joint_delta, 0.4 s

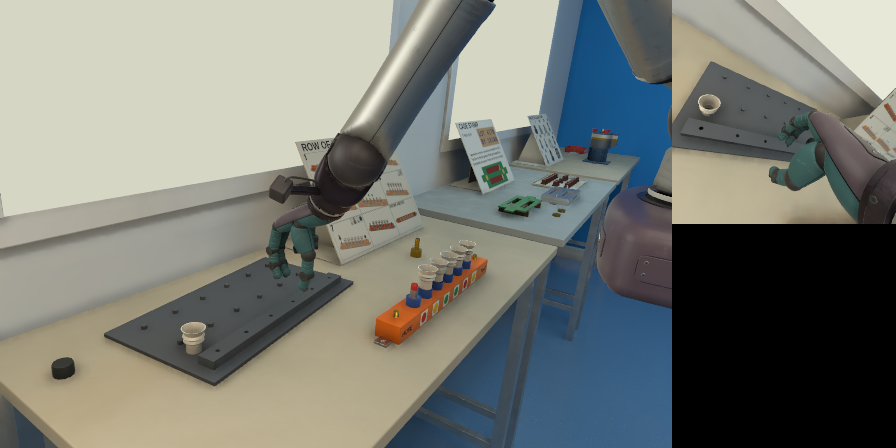R joints -42 52 -22 104 94 -10 -48, 562 159 109, 0 0 -100, 96 -28 0, 43, tips 15 18 124, 24 76 126, 6 75 125, -10 40 66, -21 39 60. Torso joints 844. Base. Camera 129 728 418, 51 -81 -29, -84 -55 6

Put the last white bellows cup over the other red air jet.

R581575681299697333259501t500500500i500500500m500501500l499500499
